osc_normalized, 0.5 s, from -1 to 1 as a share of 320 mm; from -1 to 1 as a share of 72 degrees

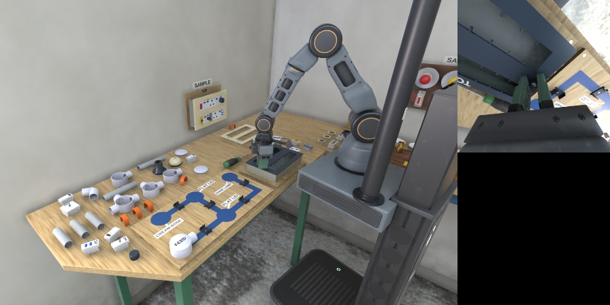R 354 193 69, 0 0 -100, -83 55 0, 16. Base. Camera -288 922 626, 68 -57 -46, -65 -76 0

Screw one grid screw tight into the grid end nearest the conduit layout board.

[0.000, 0.000, -0.001, -0.003, -0.004, 0.793, 0.67, 0.000, 0.000, 0.000]
